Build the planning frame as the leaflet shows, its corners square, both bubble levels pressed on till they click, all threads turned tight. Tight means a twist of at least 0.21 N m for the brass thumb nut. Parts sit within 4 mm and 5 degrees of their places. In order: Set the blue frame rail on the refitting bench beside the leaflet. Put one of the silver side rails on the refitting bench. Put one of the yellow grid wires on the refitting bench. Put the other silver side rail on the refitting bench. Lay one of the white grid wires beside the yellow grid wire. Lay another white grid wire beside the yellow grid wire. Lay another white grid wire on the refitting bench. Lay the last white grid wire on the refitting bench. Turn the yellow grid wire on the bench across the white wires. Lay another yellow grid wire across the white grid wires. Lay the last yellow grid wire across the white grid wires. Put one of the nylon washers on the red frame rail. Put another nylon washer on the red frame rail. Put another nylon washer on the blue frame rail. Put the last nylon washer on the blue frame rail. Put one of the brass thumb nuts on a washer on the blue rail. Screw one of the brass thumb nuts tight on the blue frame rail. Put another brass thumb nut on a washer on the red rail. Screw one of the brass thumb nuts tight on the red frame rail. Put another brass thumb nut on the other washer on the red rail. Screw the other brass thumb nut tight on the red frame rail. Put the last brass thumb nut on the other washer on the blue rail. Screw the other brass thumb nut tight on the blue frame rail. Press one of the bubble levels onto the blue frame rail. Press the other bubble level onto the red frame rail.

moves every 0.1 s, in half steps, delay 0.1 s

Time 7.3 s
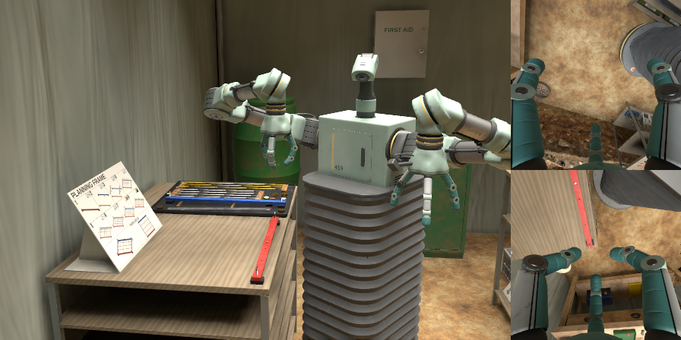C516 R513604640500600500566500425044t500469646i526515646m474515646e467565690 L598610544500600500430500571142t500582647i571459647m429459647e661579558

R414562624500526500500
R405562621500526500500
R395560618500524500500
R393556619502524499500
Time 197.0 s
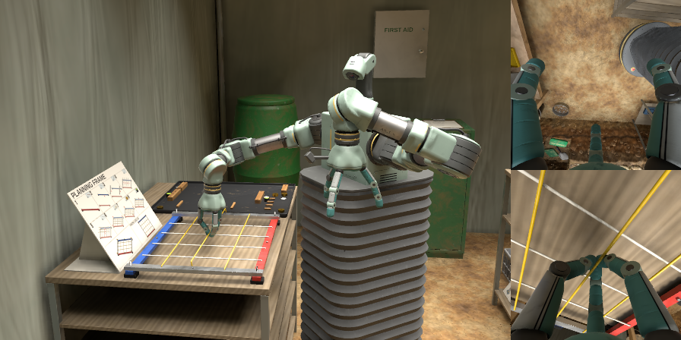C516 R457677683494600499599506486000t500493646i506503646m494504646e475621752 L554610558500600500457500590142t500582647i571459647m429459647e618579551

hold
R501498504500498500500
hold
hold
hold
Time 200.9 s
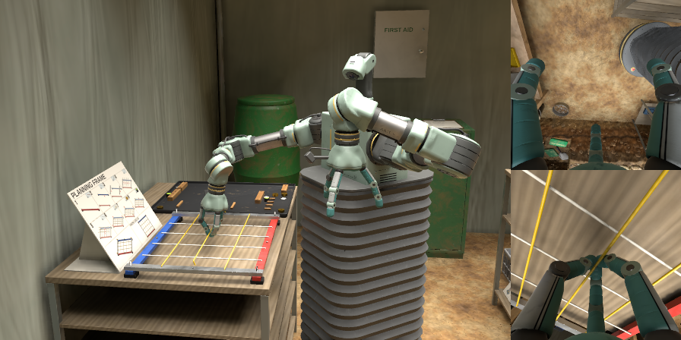C516 R457677683482598500598518487000t500493646i506504646m494504646e475618753 L554610558500600500457500590142t500582647i571459647m429459647e618579551

R501498502
hold
hold
hold
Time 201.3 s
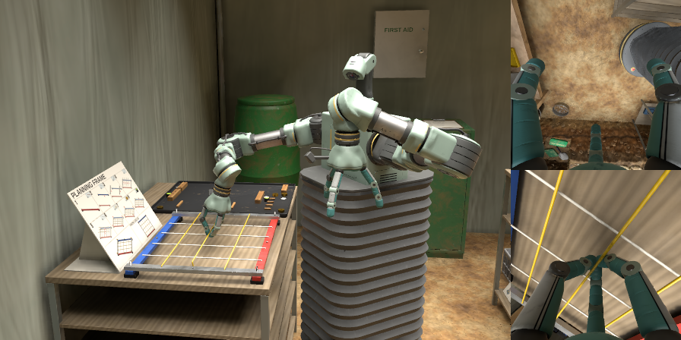C516 R457677683472596502595528488000t500493646i506504646m494504646e474616752 L554610558500600500457500590142t500582647i571459647m429459647e618579551

Re498494494
hold
R501500502499502503500e497488497
R503504503e497490499
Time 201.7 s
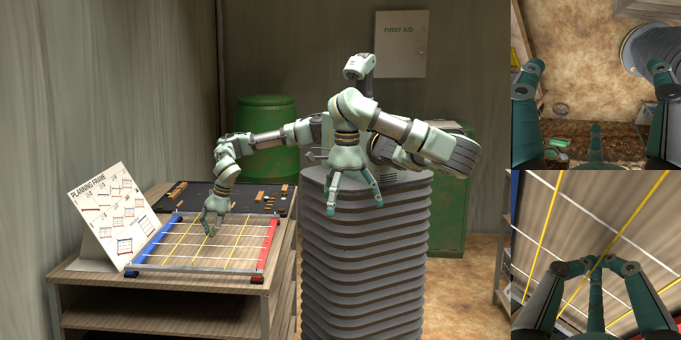C516 R457677683472596502595528488000t500493646i506504646m494504646e474614752 L554610558500600500457500590142t500582647i571459647m429459647e618579551

R503508503
R501510504
R501512502
R501512502e499500492
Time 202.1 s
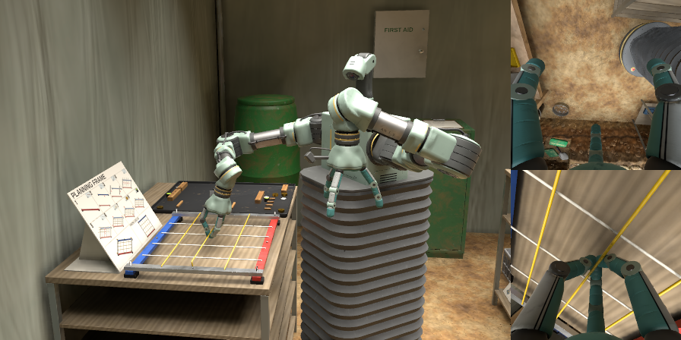C516 R457679683471596502595529487000t500493646i506504646m494504646e473614752 L554610558500600500457500590142t500582647i571459647m429459647e618579551

R503512501e498494494
R503510503e498494494
R505510503e499498496
hold
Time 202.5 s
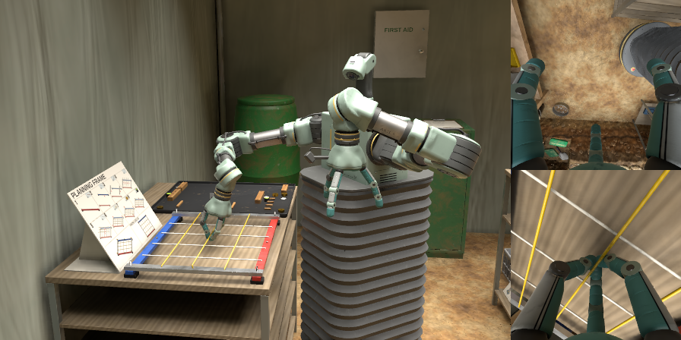C516 R457681683471596502595529487000t500493646i506504646m494504646e473613752 L554610558500600500457500590142t500582647i571459647m429459647e618579551

R503504501
Rt500506497
hold
hold
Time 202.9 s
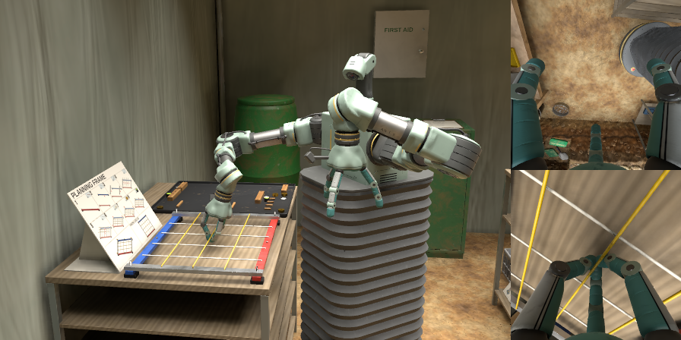C516 R457682683471596502595529487000t500493646i506504646m494504646e473613751 L554610558500600500457500590142t500582647i571459647m429459647e618579551

hold
Rt500505497i494496496m506496496
R503498503t500498499i500500498m499500498
Rt500490500i508504500m492504500
Rt500488501i510506501m490506501
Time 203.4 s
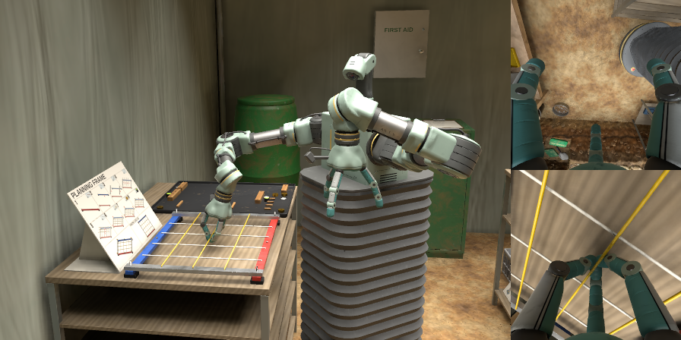C516 R457682683471596502595529487001t500492646i507504646m493504645e473613751 L554610558500600500457500590142t500582647i571459647m429459647e618579551

Rt500491501
hold
hold
hold
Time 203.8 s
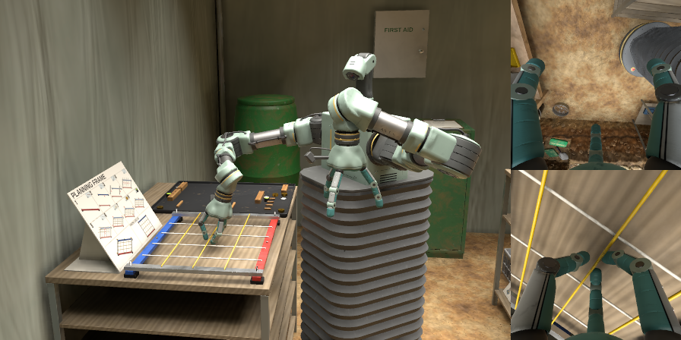C516 R457682683471596502595529487022t500481647i516509647m484510647e473613751 L554610558500600500457500590142t500582647i571459647m429459647e618579551

hold
R503498501
hold
R504498501
R505492503
R507480502
R508462506
R513444513498504501500
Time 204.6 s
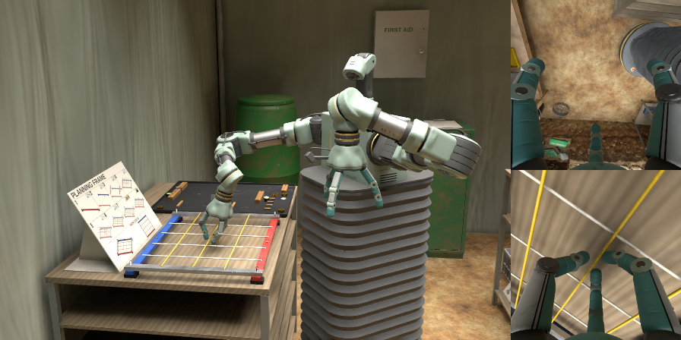C516 R458682683471596502595529487022t500481647i517510647m483510647e473613751 L554610558500600500457500590142t500582647i571459647m429459647e618579551

R518434530496512501500t500492500i507504500m493504500
R524436555492524501500t500489500i509505500m491505500
R530448585489536499500
R533468615484550497500
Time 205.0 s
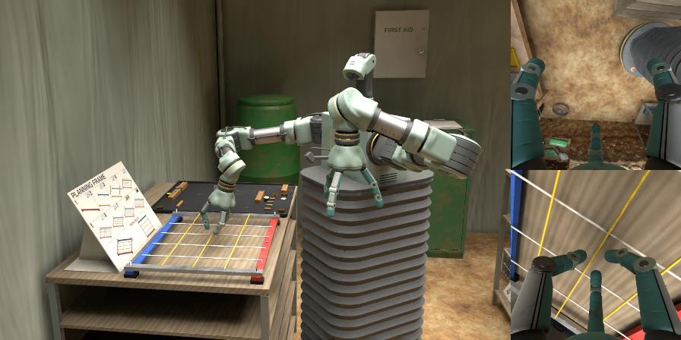C516 R460672686470595501594529482034t500474647i521512647m478513647e473608755 L554610558500600500457500590142t500582647i571459647m429459647e618579551

R528484640480560498500
R521496655478568497500
R508498661478570497500
R500500664478570497500
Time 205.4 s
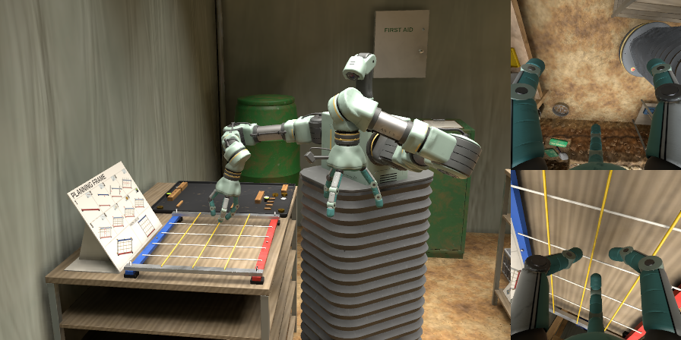C516 R465669706472596501584525452043t500470647i525515647m475515647e480608776 L554610558500600500457500590142t500582647i571459647m429459647e618579551

R497500665480568498500
R499500666480566498500
R507498664482562497500
R517498663482560497500
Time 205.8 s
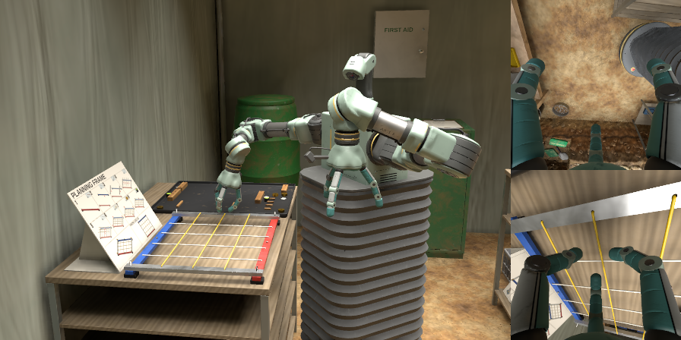C516 R465669732473596500559516421043t500470647i525515647m474515647e497607801 L554609558500600500457500590142t500582647i571459647m429459647e618579551

R531498660484558497500
R543498658484556497500
R556498654484554497500e643430571
R567498649484554497500
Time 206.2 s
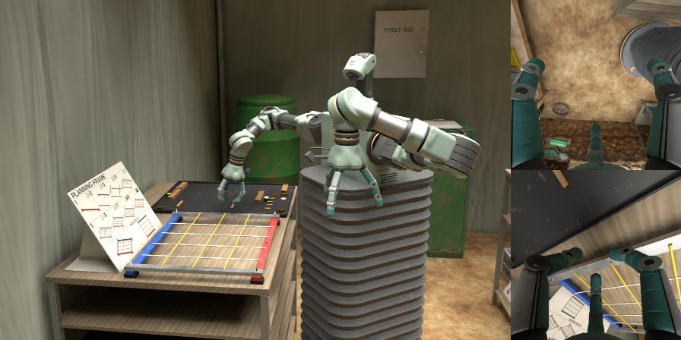C516 R470669762475597499526506404043t500470647i525515647m474515647e524593821 L553609558500600500457500590142t500582647i571459647m429459647e617579551

R578500643484556497500
R589500637484558497500
R598500632484560497500e655454523
R604500628484564497500e655464513
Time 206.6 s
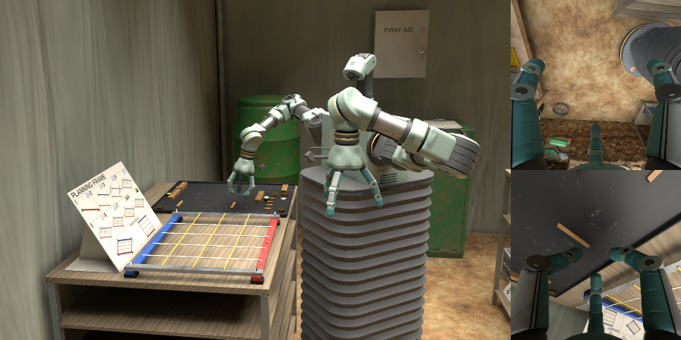C516 R481670782476597498500498400043t500470647i525515647m474515647e543586827 L554609558500600500456500590142t500582647i571459647m429459647e617579551

R608500625484566495500e657474504
R608500627482570495500
R601500629482572495500
R594500634482572495500
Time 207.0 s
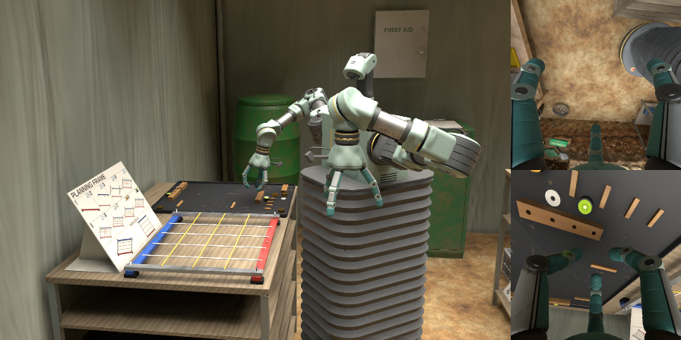C516 R497670802477597497464489407043t500470647i525515647m474515647e569581828 L554609558500600500457500590142t500582647i571459647m429459647e617579551

R584500641483572493500
R573500647483570493500
R564500652484570495500e553518489
R560502653486568494500
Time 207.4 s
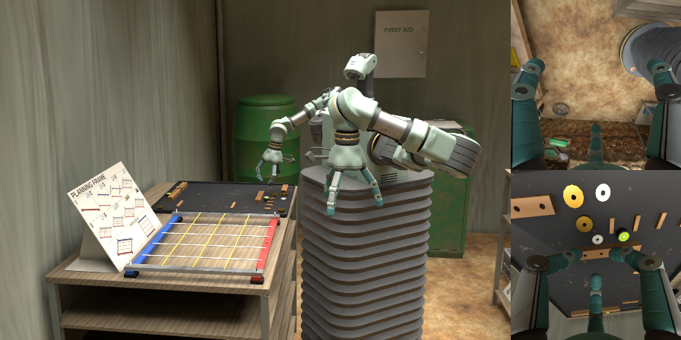C516 R512670824479598496430482431043t500470647i525515647m474515647e586580825 L554609558500600500457500590142t500582647i571459647m429459647e617579551

R555506644486564496500
R549514627488556495500
R539522601491546497500
R527528571494532496500
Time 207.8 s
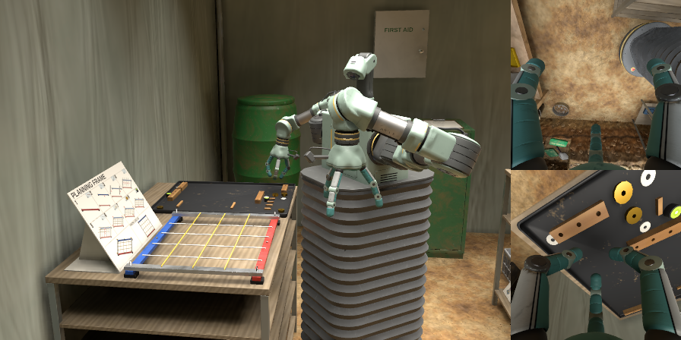C516 R521671848480598495410480462043t500470647i525515647m474515647e590584824 L553609558500600500457500590142t500582647i571459647m429459647e617579551

R516524543497520497500
R509516520
hold
hold
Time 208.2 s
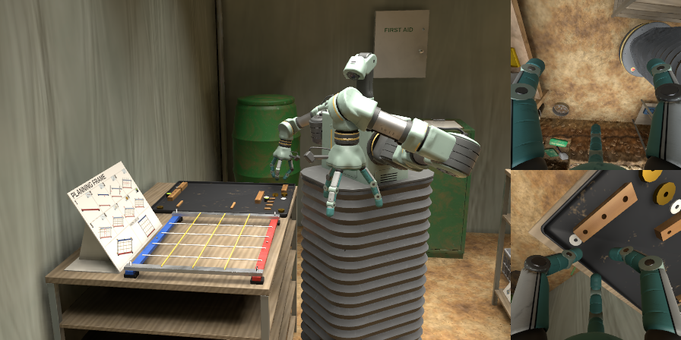C516 R524676857481598495405480477043t500470647i525515647m474515647e588587825 L553609558500600500457500590142t500582647i571459647m429459647e617579551

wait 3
R502498499
hold
hold
R503506497
R503516497
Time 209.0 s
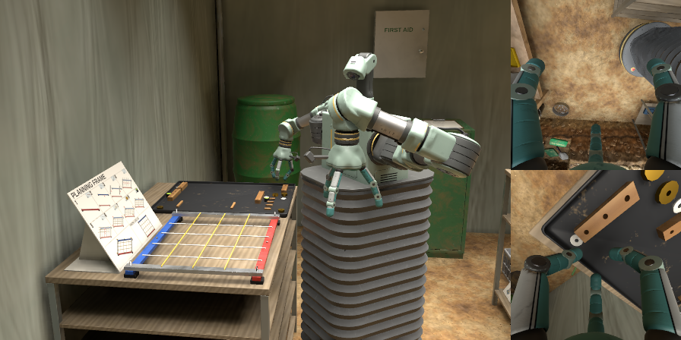C516 R524676857481598495405480477043t500470647i525515647m474515647e588588826 L553609558500600500457500590142t500582647i571459647m429459647e617579551

R505526496
R504530499
R504530499
R504528499e501528502
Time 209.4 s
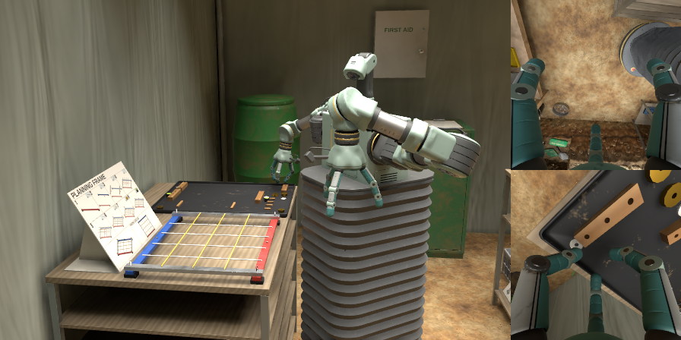C516 R525679857481598495405480477043t500470647i525515647m474515647e588589826 L553609558500600500457500590142t500582647i571459647m429459647e617579551

R504522499e501524502
R502516499e504518499
R501510502e494506502
R497504503e492506502
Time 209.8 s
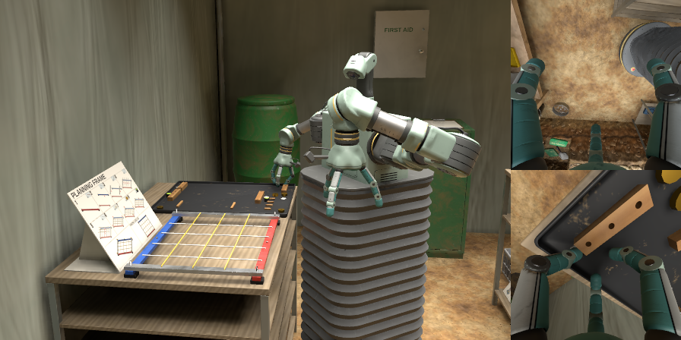C516 R525684857481598495405480477043t500470647i525515647m474515647e588593826 L553609558500600500457500590142t500582647i571459647m429459647e617578551

R494502506e490506503
R490502508e489508504
R486502509t500497501e485506505
R485502507
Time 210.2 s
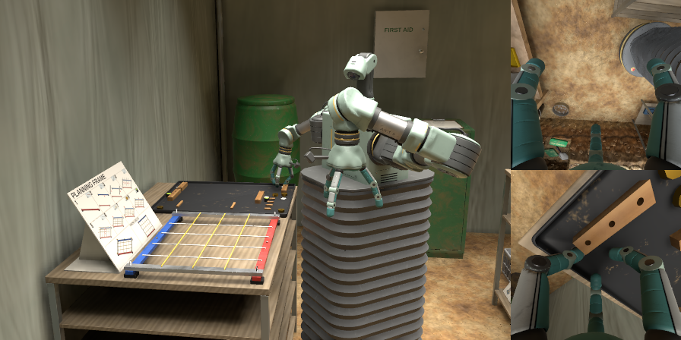C516 R524684857481598495405481477042t500472646i525515647m474515647e587594826 L553609558500600500457500590142t500582647i571459647m429459647e617579551

R484500503
R485502501t500497501
R484502497t500497501
R484502495
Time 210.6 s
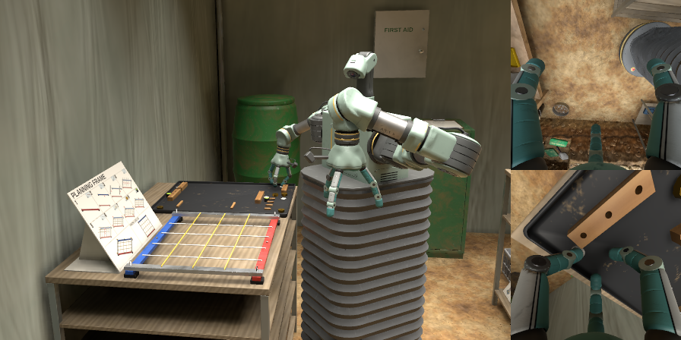C516 R521684858481598495405481477043t500471646i525515647m474515647e584594827 L554610558500600500457500590142t500582647i571459647m429459647e617578551

R483502493t500496501
R485502492
R485502492
R484502490
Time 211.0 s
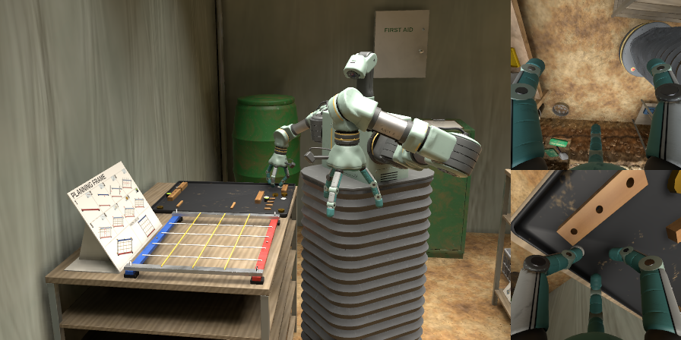C516 R519684857481598495405481477043t500470646i525515647m474515647e582594827 L554610558500600500457500590142t500582647i571459647m429459647e617578551

R484502490
R484502490
R486502490
R487502492
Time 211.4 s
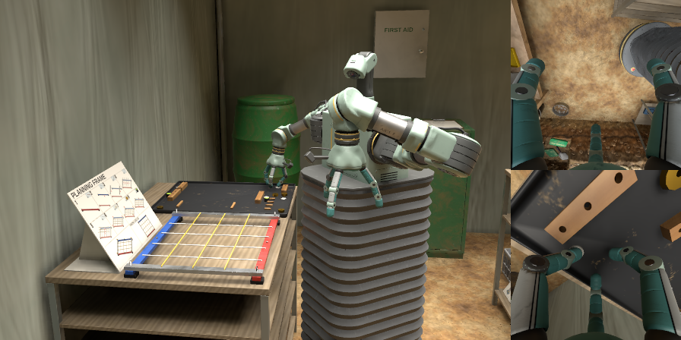C516 R516684856482598495405481477044t500470646i525515647m474515647e581594828 L554610558500600500457500590142t500582647i571459647m429459647e617578551

R489502493
R490500495t500498502
R495490497
R497478499
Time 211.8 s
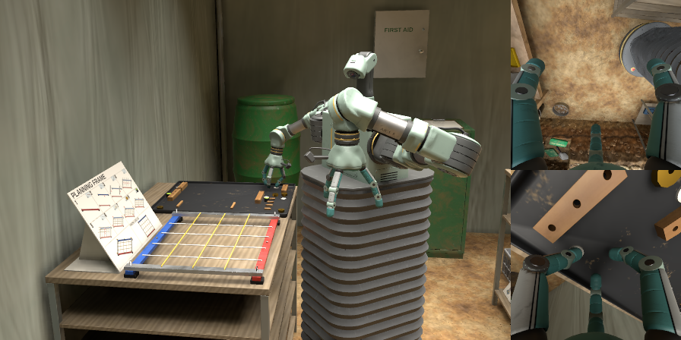C516 R514684854482598495405481477043t500470647i525515647m474515647e580593828 L553610558500600500457500590142t500582647i571459647m429459647e617578551

R500466500
R500456500t500501499
R502454499t500502499
R502456499t500502499
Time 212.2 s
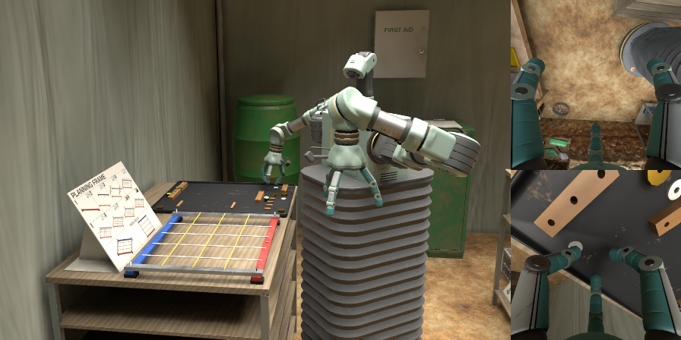C516 R513680854481598495405481477045t500468648i525515647m474515647e580591828 L553609559500600500457500590142t500582647i571459647m429459647e617578551

R502470499
R502482499
hold
hold
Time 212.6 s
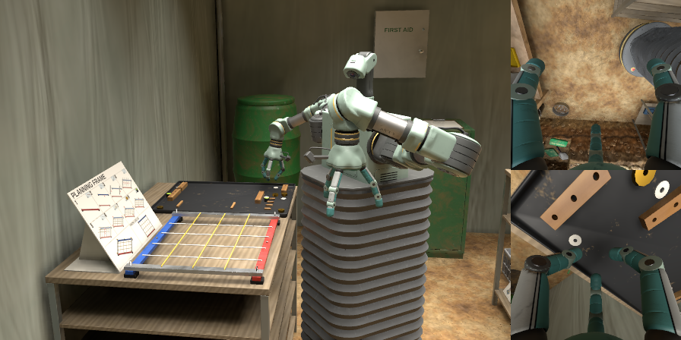C516 R513675854481598495405480477043t500470647i525515647m474515647e581587827 L553609558500600500457500590142t500582647i571459647m429459647e617578551

hold
R509494503505480496500t500505500i495497500m504498500e497496499
R516492505510460491500t500506500m505497500e492490501
R523490507514436485500t500506500i495497500
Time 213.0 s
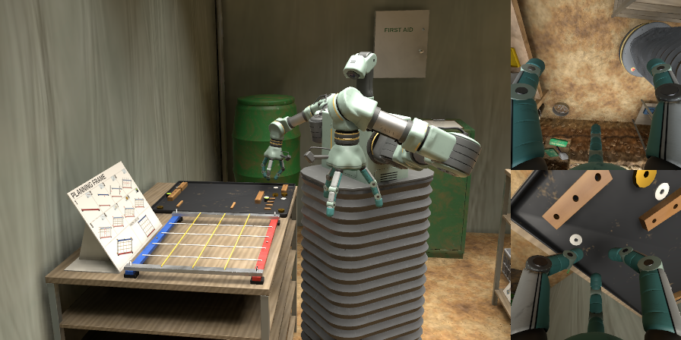C516 R514674854482598495406482473039t500473647i523514647m476514647e581587827 L553609558500600500457500590142t500582647i571459647m429459647e617578551

R528488508515424481500t500502499i497498499m502499499
R528498510512422479500t500506498i493496497m506496497
R526508508510430480500t500502499i497498499m502499499
R521520506508446485500t500505499i495497498m505497499
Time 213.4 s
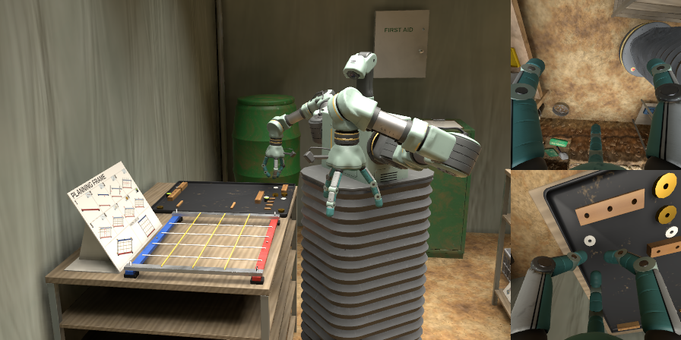C516 R518673856494600498423494436025t500479646i517510645m482511645e578583828 L553609558500600500457500590142t500582647i571459647m429459647e617578551

R514526504505464490500t500504499i495497498m505497499
R509520501t500498501i503502501m499501501
hold
R503502501500498500500m496502502
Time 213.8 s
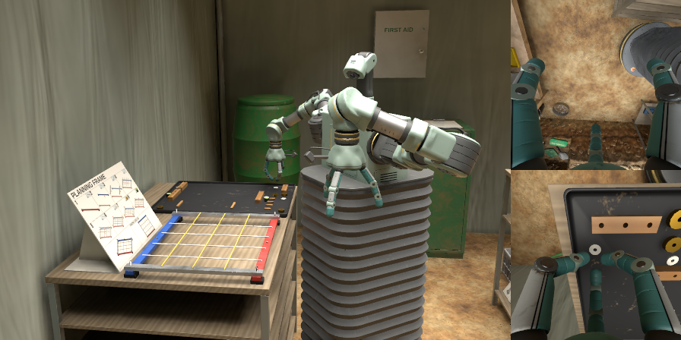C516 R520677856500600500437500422022t500480646i516509645m484509645e574582828 L553609558500600500457500590142t500582647i571459647m429459647e617578551

Ri502501501
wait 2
R502510499
R503522501
R503534501
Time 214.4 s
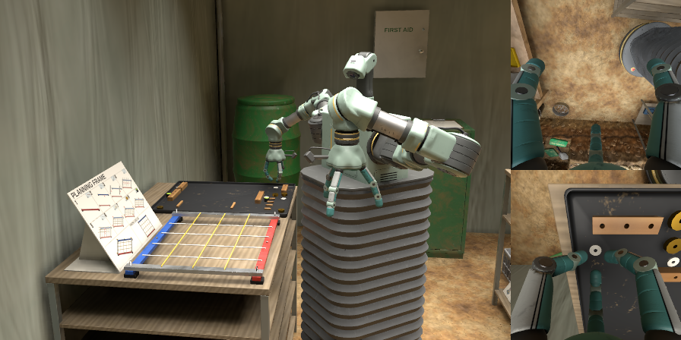C516 R520678856500600500438500422028t500478646i519511646m481511647e573583828 L553609558500600500457500590142t500582647i571459647m429459647e617578551

R501540502e493532504
R500536500
R500530500
hold
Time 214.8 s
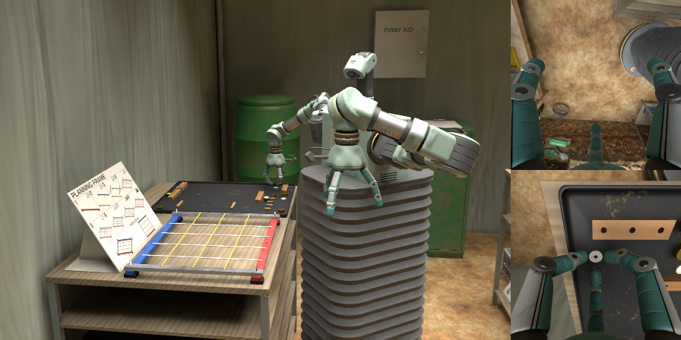C516 R520684857500600500438500422028t500478646i519511646m481511647e572587829 L553609558500600500457500590142t500582647i571459647m429459647e617578551

R502508499
hold
Rt500504500i497498500m504498500
Rt500505500i496498500
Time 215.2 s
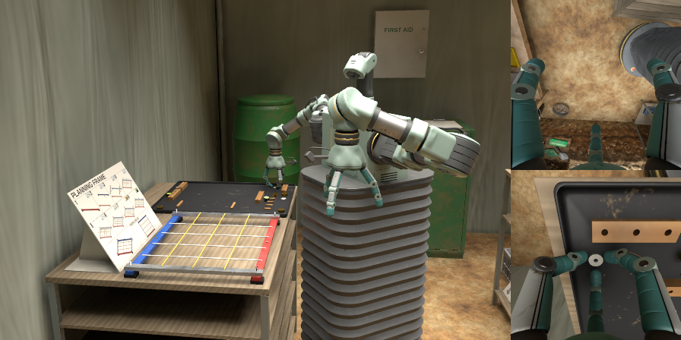C516 R520686857500600500438500422028t500478646i519511646m481511647e572588829 L553609558500600500457500590142t500582647i571459647m429459647e617578551

Rt500505500i496498500m504498500
Rt500505500i496498500m504498500
Rt500505500i496498500m504498500
Rt500505500i496498500m504498500
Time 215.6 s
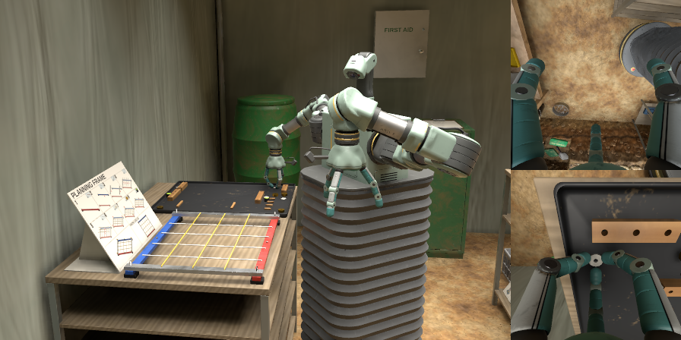C516 R520686857500600500438500422017t500484646i515509646m485508647e572588829 L553609558500600500457500590142t500582647i571459647m429459647e617578551

Rt500505500i496498500m504498500
Rt500501499i499499499m502499499
Rt500505498i494496497m506496497
Rt500507497i490494495m510494495
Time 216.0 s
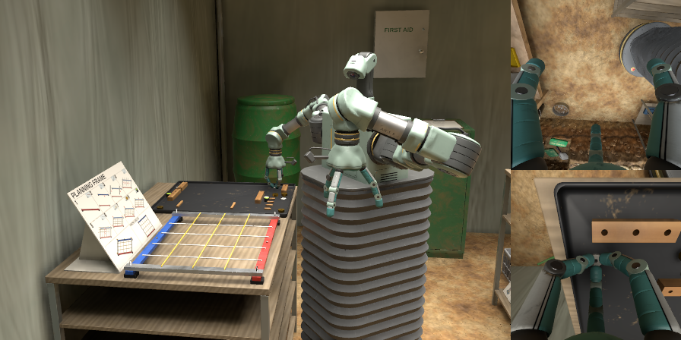C516 R520686857500600500438500422010t500489646i512507647m488507647e572588829 L554610558500600500457500590142t500582647i571459647m429459647e617578551

R503500501t500507497i490494495m510494495
R503494501t500508496i490494494m511494494
R503484501
R502464499
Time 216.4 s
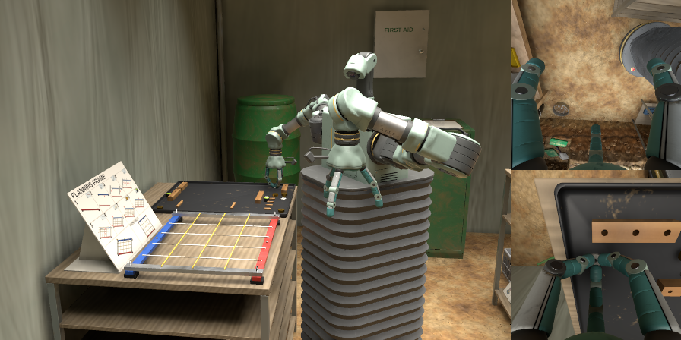C516 R520686857500600500438500422007t500489646i510506646m490506646e572588829 L553609558500600500457500590142t500582647i571459647m429459647e617578551

R502446499
R502428499
R504420499
R502422499
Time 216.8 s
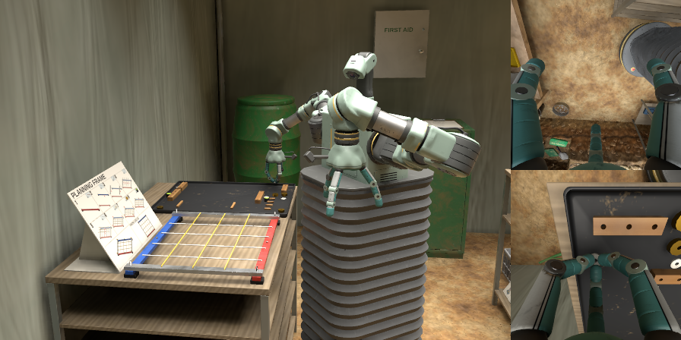C516 R520678857500600500438500422007t500489646i510506646m490506646e573584828 L553609558500600500457500590142t500582647i571459647m429459647e617578551

R502432499e514466491
R502454499
R502474499
hold
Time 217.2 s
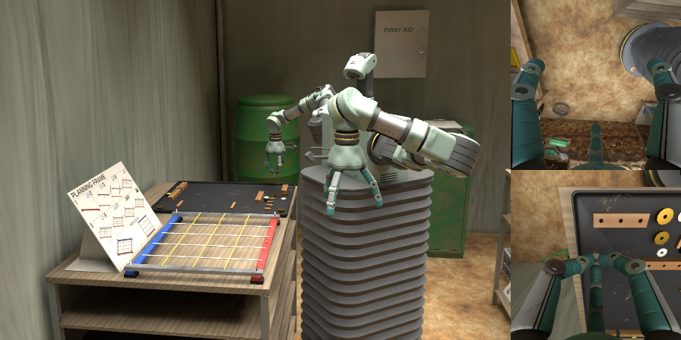C516 R520668856500600500438500422007t500489646i510506646m490506646e576578827 L553609558500600500457500590142t500582647i571459647m429459647e617579551

hold
hold
B500501500
B496507495
B489520488
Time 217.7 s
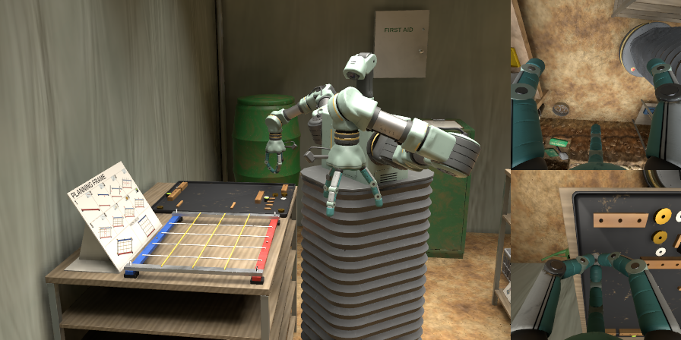C516 R521667857500600500437500422007t500489646i510506646m490506646e577577826 L553609558500600500457500590142t500582647i571459647m429459647e617579550

B481534479
B475545473
B471552469
B471553469
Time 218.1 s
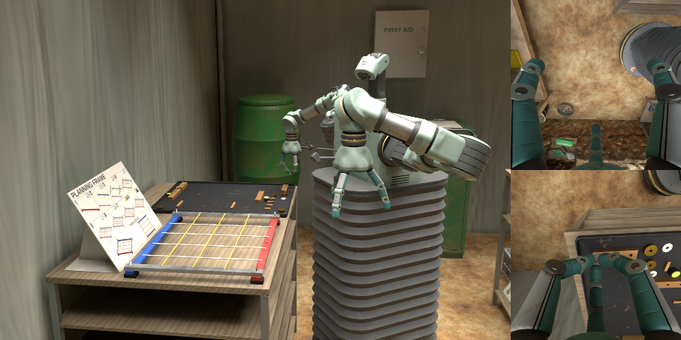C516 R549667850500600500432500427007t500489646i510506646m490506646e603576816 L560609550500600500463500593142t500582647i571459647m429459647e624579538

B474548471
B479539476
B486526483
B494511493
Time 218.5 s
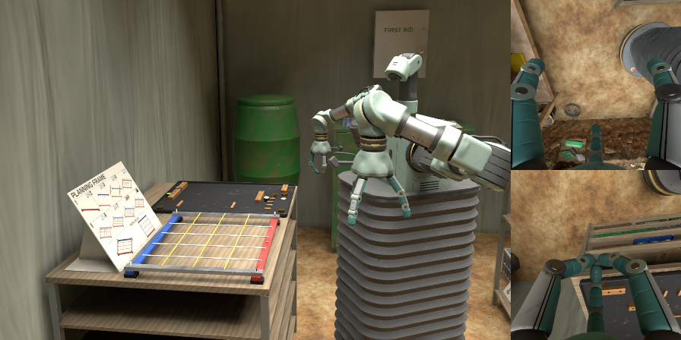C516 R574666841499600500427500431007t500489646i510506646m490506646e622577806 L566610541500600501469499595142t500582647i571459647m429459647e626579527

hold
hold
hold
hold
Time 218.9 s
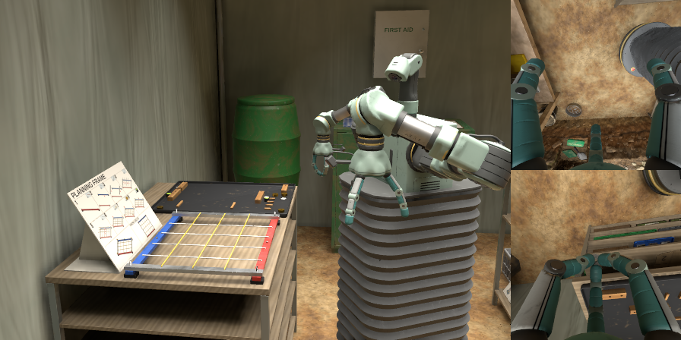C516 R574668842500600500427500432007t500489646i510506646m490506646e625577804 L564609542501600500470500595142t500582647i571459647m429459647e626578525

hold
hold
R502498499
hold
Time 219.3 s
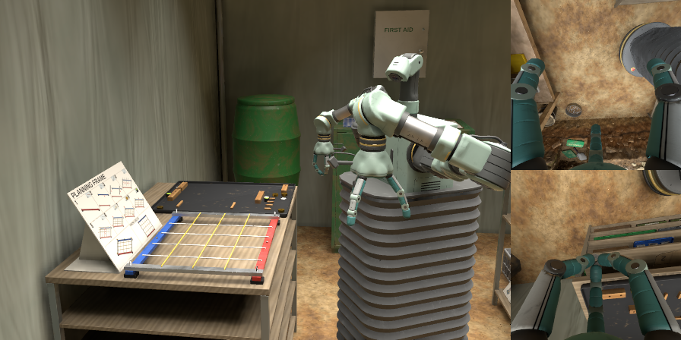C516 R576667841500600500427500432007t500489646i510506646m490506646e626577804 L565609541500600500470500595142t500582647i571459647m429459647e627579525

hold
hold
hold
hold
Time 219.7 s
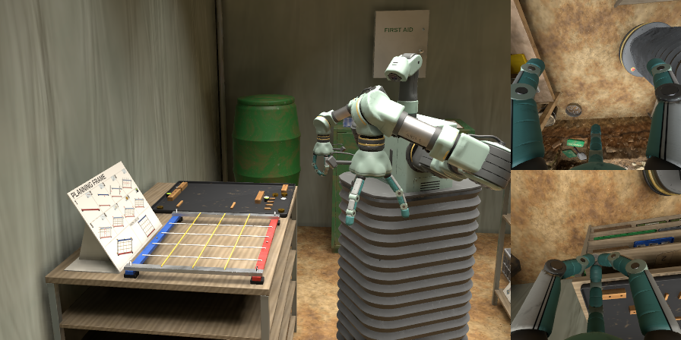C516 R575667841500600500427500432007t500489646i510506646m490506646e626577804 L565609542500600500470500595142t500582647i571459647m429459647e627579525

R489496474500494500500
R473498448500486500500
R453498414500476500500
R440498391500470500500
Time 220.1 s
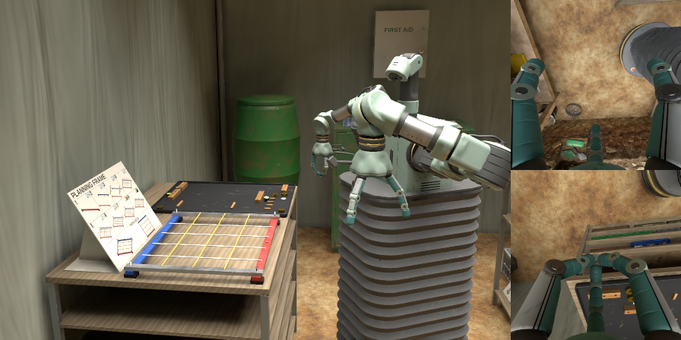C516 R573667837500600500430500429007t500489646i510506646m490506646e626576804 L565609542500600500470500595142t500582647i571459647m429459647e627579525

R431498371500464500500e474488504
R423498359500460500500e463494508
R421496353498458501500
R420498351498458501500
